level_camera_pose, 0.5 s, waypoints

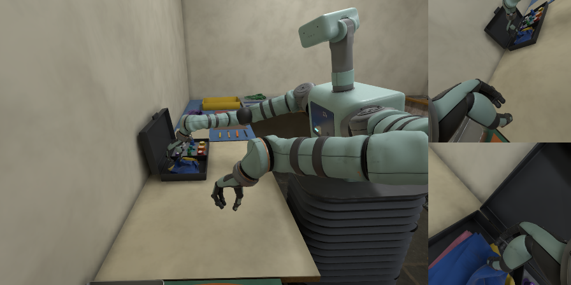R -208 485 979, 9 100 -1, -100 9 0, 24, tips 13 21 105, 17 58 106, 3 58 105. L 23 386 495, 0 100 0, 87 0 -50, 22, tips 13 -22 104, 17 -57 105, 4 -57 105. Base. Camera 548, -2 38 93, 100 4 0
R448621495509600499400509500024t500500500i500500500m500500500 L506596374500600500587500450022t500500500i500500500m500500500 B500500500

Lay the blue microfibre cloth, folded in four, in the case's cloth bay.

R459609496482598500402482501024t500499500m499500500
